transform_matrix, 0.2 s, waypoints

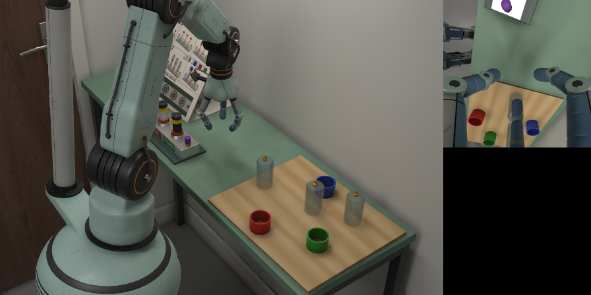R 354 177 1003, -1 0 -100, 98 -19 -1, 54, tips 0 -35 146, 31 17 146, -31 18 146. Base. Camera -465 -1045 1991, 45 67 -59, 83 -56 -1
matrix: 0.190 0.982 -0.009 0.354 0.982 -0.190 0.002 0.177 0.000 -0.009 -1.000 1.003; gripper: 0.054; thumb: 0.000 -0.035 0.146; index: 0.031 0.017 0.146; middle: -0.031 0.018 0.146
base: 0.000 0.000 0.000

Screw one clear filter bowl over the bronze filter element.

matrix: -0.201 0.980 -0.009 0.365 0.980 0.201 -0.002 0.141 0.000 -0.009 -1.000 1.003; gripper: 0.055; index: 0.031 0.018 0.146; middle: -0.030 0.018 0.146
